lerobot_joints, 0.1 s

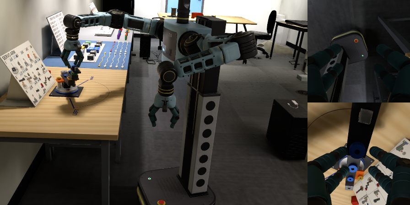R joints 101 21 -99 61 -84 92 -160, 594 -151 220, 4 -8 -100, 94 34 1, 33, tips 19 -24 131, 19 25 131, -19 25 131, -19 -24 131. L joints 53 114 -69 122 -74 72 -14, 283 440 135, -6 -16 -98, 94 -35 0, 54, tips 19 35 131, 19 -35 131, -19 -35 131, -19 35 131. Torso joints 701. Base. Camera 691 1514 674, -30 -88 -37, -95 30 6
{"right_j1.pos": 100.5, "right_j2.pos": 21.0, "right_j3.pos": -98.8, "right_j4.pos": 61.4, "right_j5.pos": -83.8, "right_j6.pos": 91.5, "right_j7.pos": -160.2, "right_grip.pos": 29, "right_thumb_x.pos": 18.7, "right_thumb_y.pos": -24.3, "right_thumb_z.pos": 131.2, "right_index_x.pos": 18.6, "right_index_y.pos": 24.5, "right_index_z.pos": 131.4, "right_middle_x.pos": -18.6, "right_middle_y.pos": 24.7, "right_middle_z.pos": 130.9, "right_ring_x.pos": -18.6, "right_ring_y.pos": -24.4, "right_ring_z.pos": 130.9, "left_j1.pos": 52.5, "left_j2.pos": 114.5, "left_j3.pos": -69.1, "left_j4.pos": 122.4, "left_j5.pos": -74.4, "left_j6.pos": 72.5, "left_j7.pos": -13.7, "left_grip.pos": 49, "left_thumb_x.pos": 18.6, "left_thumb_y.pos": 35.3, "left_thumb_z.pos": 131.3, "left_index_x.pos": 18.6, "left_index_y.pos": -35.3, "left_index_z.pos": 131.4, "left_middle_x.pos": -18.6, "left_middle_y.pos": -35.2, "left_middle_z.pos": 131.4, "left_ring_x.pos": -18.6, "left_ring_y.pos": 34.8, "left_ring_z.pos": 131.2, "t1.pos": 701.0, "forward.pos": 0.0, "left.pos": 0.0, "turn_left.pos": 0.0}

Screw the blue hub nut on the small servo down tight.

{"right_j1.pos": 100.6, "right_j2.pos": 21.2, "right_j3.pos": -98.7, "right_j4.pos": 62.1, "right_j5.pos": -83.7, "right_j6.pos": 91.6, "right_j7.pos": -159.8, "right_grip.pos": 20, "right_thumb_x.pos": 18.7, "right_thumb_y.pos": -19.3, "right_thumb_z.pos": 131.2, "right_index_x.pos": 18.6, "right_index_y.pos": 18.5, "right_index_z.pos": 131.4, "right_middle_x.pos": -18.6, "right_middle_y.pos": 21.3, "right_middle_z.pos": 131.7, "right_ring_x.pos": -18.6, "right_ring_y.pos": -19.4, "right_ring_z.pos": 130.9, "left_j1.pos": 52.5, "left_j2.pos": 114.5, "left_j3.pos": -69.1, "left_j4.pos": 122.4, "left_j5.pos": -74.4, "left_j6.pos": 72.5, "left_j7.pos": -13.6, "left_grip.pos": 49, "left_thumb_x.pos": 18.6, "left_thumb_y.pos": 34.6, "left_thumb_z.pos": 131.5, "left_index_x.pos": 18.6, "left_index_y.pos": -35.3, "left_index_z.pos": 131.5, "left_middle_x.pos": -18.6, "left_middle_y.pos": -35.3, "left_middle_z.pos": 131.5, "left_ring_x.pos": -18.6, "left_ring_y.pos": 35.1, "left_ring_z.pos": 131.2, "t1.pos": 701.0, "forward.pos": 0.0, "left.pos": 0.0, "turn_left.pos": 0.0}
